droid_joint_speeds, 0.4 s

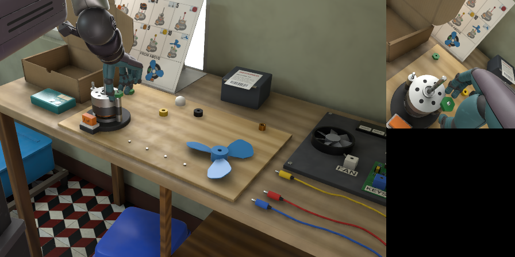R joints -7 78 -15 114 -9 -48 31, 457 -43 105, 1 9 -100, 98 -22 -1, 38, tips 15 21 124, 24 73 125, 6 73 125, -10 40 66, -21 39 59. Torso joints 934. Base. Camera -455 -411 583, 84 16 -51, 20 -98 3

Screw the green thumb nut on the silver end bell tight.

[-0.01, -0.02, 0.00, 0.00, 0.02, 0.02, 0.00, 0.71, 0.000, 0.012, -0.001, 0.000, -0.016, 0.000, 0.000, -0.019, 0.000, 0.000, 0.000, 0.000, 0.000, 0.000, 0.000, 0.000, 0.000, 0.000, 0.000]
